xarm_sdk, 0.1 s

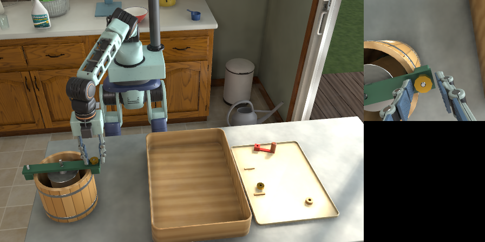R 669 -143 217, 0 0 -100, 1 100 0, 42. Base. Camera 1631 24 1092, -78 11 -61, 14 99 0
arm.set_servo_cartesian([669.0, -143.0, 217.5, -179.9, 0.0, 179.4])
arm.set_gripper_position(258)
base.move(0.0, 0.0, 0.0)

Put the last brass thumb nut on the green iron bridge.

arm.set_servo_cartesian([668.5, -142.9, 222.0, -179.9, -0.1, 179.4])
base.move(0.0, 0.2, 0.0)
